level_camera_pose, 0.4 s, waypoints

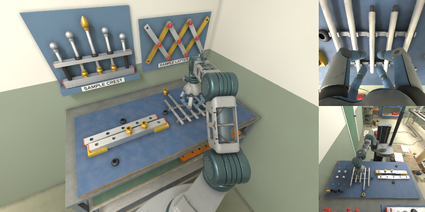R 198 598 656, 4 99 -10, 94 -7 -34, 47, tips 0 -33 158, 33 0 157, 0 33 157, -32 0 157. Base. Head -25 43. Camera 684, 0 68 73, 100 0 0
R549649414504599490594493466047t500500500i500500500m500500500r500500500 B500500500 E500500

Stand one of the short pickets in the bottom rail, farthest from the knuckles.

R548655417504599491594493466035t500505499i494500499m500495499r506500499
